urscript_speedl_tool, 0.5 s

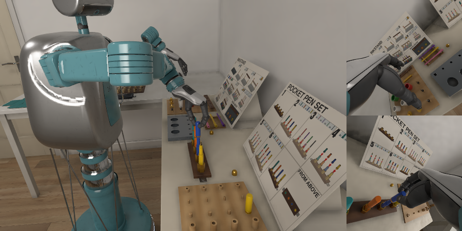R 61 334 689, 7 100 -4, 80 -8 -59, 8, tips 16 35 124, 24 57 125, 7 60 125. L -14 267 1147, 0 100 0, -100 0 -3, 96, tips 15 12 123, 21 -106 124, 4 -106 125. Base. Camera 492, -3 40 92, 100 7 0

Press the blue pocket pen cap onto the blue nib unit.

speedl(in_tool([0.000, 0.000, 0.011, 0.00, -0.06, 0.70]), a=5) # right
rq_move(255) # right
set_thumb([0.000, 0.000, 0.000]) # right
set_index([0.000, 0.000, 0.000]) # right
set_middle([0.000, 0.000, 0.000]) # right
speedl(in_tool([0.000, 0.000, 0.000, 0.00, 0.00, 0.00]), a=5) # left
rq_move(0) # left
set_thumb([0.000, 0.000, 0.000]) # left
set_index([0.000, 0.000, 0.000]) # left
set_middle([0.000, 0.000, 0.000]) # left
set_base([0.000, 0.000, 0.000])
